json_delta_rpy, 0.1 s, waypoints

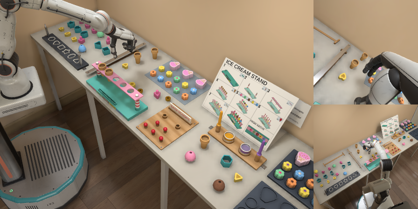R 674 -53 183, -1 1 -100, 96 27 -1, 82, tips 21 14 177, 34 117 178, 9 118 178, -14 57 94, -30 55 84. Base. Camera 220 -1466 1204, 31 64 -70, 90 -43 0

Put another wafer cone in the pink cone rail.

{"arm": {"position": {"x": 81.3, "y": 54.1, "z": -25.3}, "rotation": {"roll": 0.8, "pitch": -0.7, "yaw": -0.8}, "thumb": {"thumb_x": 0.1, "thumb_y": 0.1, "thumb_z": 0.0}, "index": {"index_x": 0.0, "index_y": 0.2, "index_z": 0.0}, "middle": {"middle_x": 0.0, "middle_y": 0.1, "middle_z": 0.0}, "ring": {"ring_x": 0.0, "ring_y": 0.0, "ring_z": 0.2}, "little": {"little_x": 0.7, "little_y": 0.2, "little_z": -0.8}}, "base": {"forward": -0.2, "left": 0.4, "turn_left": 0.0}}
